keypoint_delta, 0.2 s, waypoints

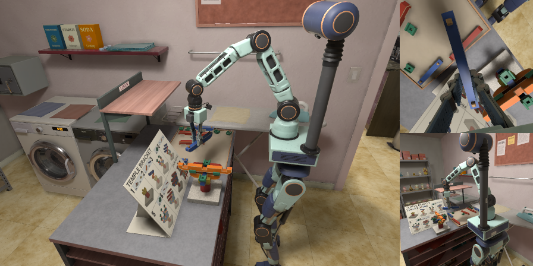R -37 632 1018, 0 100 1, 78 1 -63, 19. Base. Camera 844, -2 50 87, 100 3 0

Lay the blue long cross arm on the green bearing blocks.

R511492440503500488495500508 B500500500
